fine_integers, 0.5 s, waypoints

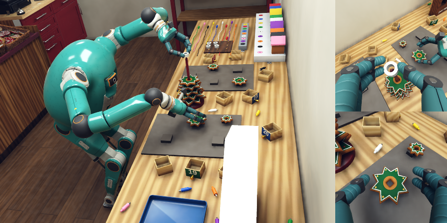R 659 -281 60, 56 47 -68, 72 -69 11, 79, tips 0 -49 145, 12 47 146, -12 48 146. L 600 -101 271, 70 -31 -64, -56 -80 -22, 21, tips 0 20 146, 12 -18 146, -12 -19 147. Base. Camera 920 -1399 866, -27 79 -56, 96 23 -14
65874,-28117,6044,-24521,-11196,-11359,7940,0,-4900,14529,1152,4743,14638,-1151,4756,14647,59966,-10077,27143,26212,-9665,13073,2126,0,1978,14556,1151,-1833,14642,-1152,-1883,14684,0,0,0

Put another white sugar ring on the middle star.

65833,-28112,3865,-24515,-11196,-11375,7934,0,-4925,14527,1151,4794,14634,-1152,4792,14716,60011,-10078,22266,26218,-9667,13070,665,0,1723,14445,1151,-1824,14661,-1152,-1408,14559,-6,-19,0
